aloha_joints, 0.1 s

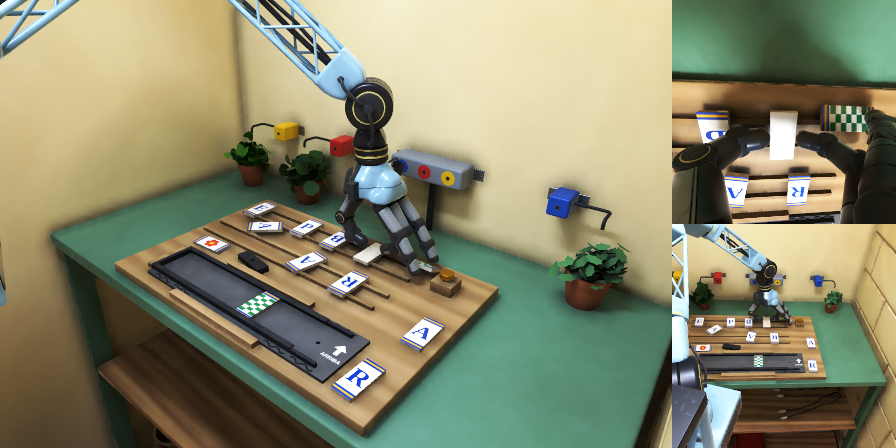R joints -29 57 -45 99 50 44 34, 754 -50 860, 2 -8 -100, 28 -96 8, 31, tips 0 -29 158, 30 109 168, 0 25 161, -30 109 169. Torso joints 540. Camera 231 -704 1330, 49 75 -45, 84 -55 1
[-0.510, 0.997, -0.794, 1.732, 0.877, 0.769, 0.591, 0.20, 0.000, -0.029, 0.158, 0.030, 0.109, 0.168, 0.000, 0.025, 0.161, -0.030, 0.109, 0.169, 0.540]

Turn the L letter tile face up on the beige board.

[-0.516, 0.982, -0.805, 1.735, 0.863, 0.781, 0.598, 0.24, 0.000, -0.032, 0.157, 0.030, 0.122, 0.160, 0.000, 0.029, 0.160, -0.030, 0.122, 0.160, 0.540]
